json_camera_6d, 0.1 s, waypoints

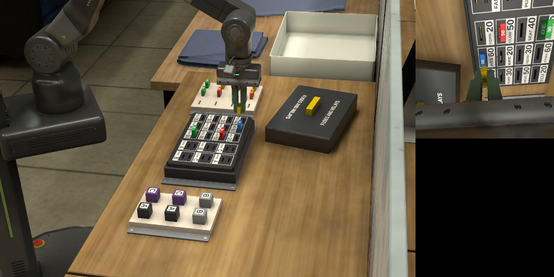R 85 -84 1851, 4 86 50, -98 -8 21, 8. Base. Camera 963, -4 -87 -50
{"arm": {"position": [0.085, -0.084, 1.851], "rotation": [-0.218, 0.499, -0.839, -0.975, -0.076, 0.209], "gripper": 0.008}, "base": [0.000, 0.000, 0.000]}

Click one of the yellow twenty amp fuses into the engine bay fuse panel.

{"arm": {"position": [0.076, -0.043, 1.811], "rotation": [-0.233, 0.492, -0.839, -0.972, -0.082, 0.222], "gripper": 0.000}, "base": [0.000, 0.000, 0.000]}
